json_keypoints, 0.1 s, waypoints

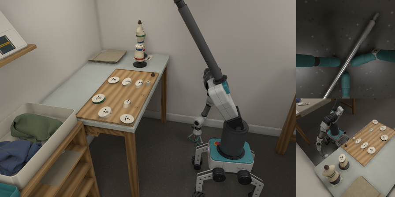R 207 -471 -21, 0 0 -100, -99 -14 0, 21, tips 0 -17 167, 15 9 167, -15 9 167. Base. Camera 384 1278 1652, 14 -83 -55, -99 -15 -3
{"arm": {"points": [206.0, -471.2, 98.9, 226.9, -468.1, -21.0, 186.1, -474.0, -21.2], "thumb": [0.0, -16.9, 166.8], "index": [14.6, 8.6, 167.4], "middle": [-14.8, 8.8, 167.5]}, "base": [0.0, 0.0, 0.000]}

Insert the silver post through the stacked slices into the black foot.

{"arm": {"points": [205.3, -470.9, 97.7, 220.1, -468.9, -22.3, 190.2, -473.1, -22.3], "thumb": [0.0, -11.8, 167.5], "index": [9.0, 5.1, 167.4], "middle": [-9.3, 5.1, 167.5]}, "base": [-0.1, -0.1, 0.000]}
